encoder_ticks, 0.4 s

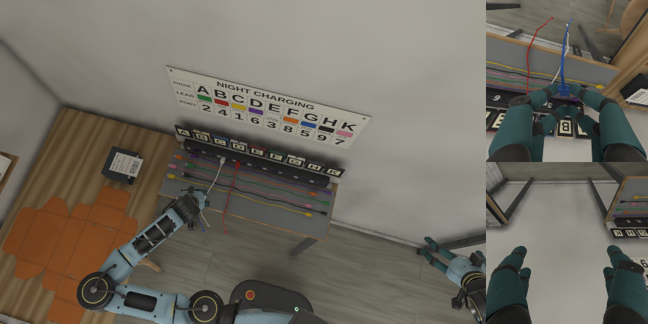R joints 26 76 22 132 -91 109 128, 391 -349 1229, 57 0 -82, 0 100 0, 112, tips 19 -66 131, 19 66 131, -19 66 131, -19 -66 131. L joints 77 102 -85 133 68 -67 -39, 401 403 993, 38 11 -92, -26 97 0, 11, tips 19 10 130, 19 -18 132, -19 -5 130, -19 7 130. Torso joints 741. Base. Camera 150 156 2227, 32 9 -94, 27 -96 0
2346,2918,2298,3550,1007,3283,3507,112,19,-66,131,19,66,131,-19,66,131,-19,-66,131,2920,3210,1082,3558,2824,1290,1604,11,19,10,130,19,-18,132,-19,-5,130,-19,7,130,741,0,0,2048

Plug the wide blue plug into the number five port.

2346,2918,2298,3550,1007,3283,3507,112,19,-66,131,19,66,131,-19,66,131,-19,-66,131,2921,3099,1121,3615,2824,1222,1643,0,19,4,128,18,-9,129,-19,2,127,-19,-1,126,741,0,0,2048
